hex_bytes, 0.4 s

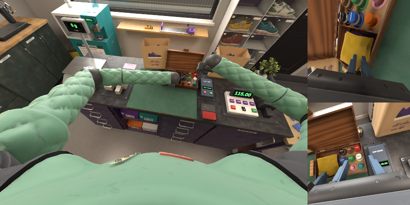R 366 605 657, 11 82 56, 98 0 -20, 59. L 158 730 674, 12 77 63, -15 64 -75, 14. Base. Head 0 58. Camera 1680, 0 85 52, 100 0 0

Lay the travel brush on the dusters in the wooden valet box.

80080080080080080076C7FE7CE69F800800800E00800800800800800
